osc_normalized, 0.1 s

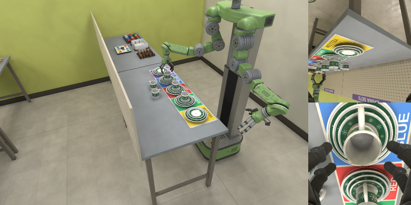R 436 -373 946, 0 0 -100, -100 5 0, 80, tips 19 -48 146, 18 48 147, -18 48 146, -18 -48 147. L 258 541 974, 41 -53 -74, 79 61 0, 126, tips 19 101 127, 18 -102 129, -18 -102 128, -18 102 129. Base. Camera 1071 1282 1919, -22 -76 -61, -94 33 -7

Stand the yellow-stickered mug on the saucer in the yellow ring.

[0.107, 0.038, 0.044, 0.008, 0.006, 0.056, -0.30, 0.000, 0.000, 0.000, 0.000, 0.006, 0.001, 0.000, 0.000, 0.000, 0.000, 0.000, 0.000, 0.000, 0.000, 0.000, 0.000, 0.000, 0.000, -1.00, 0.000, 0.000, 0.000, 0.000, 0.000, 0.000, 0.000, 0.000, 0.000, 0.000, 0.000, 0.000, 0.000, 0.000, 0.000]
